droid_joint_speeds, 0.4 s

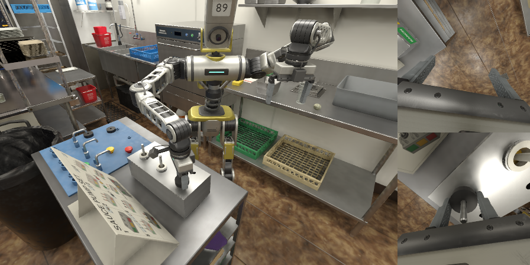R joints 85 23 -88 59 -93 88 107, 575 -167 127, 0 0 -100, -94 -33 0, 51. L joints 133 37 -114 87 123 -97 44, 452 199 372, 0 0 -100, 0 100 0, 110. Torso joints 468. Base. Camera 1055 -130 646, -83 4 -55, 5 100 0

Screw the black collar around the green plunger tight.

[0.00, -0.01, 0.00, 0.00, 0.00, 0.00, 0.03, 0.59, 0.00, 0.00, 0.00, 0.00, 0.00, 0.00, 0.00, 0.00, 0.000, 0.000, 0.000, 0.000]
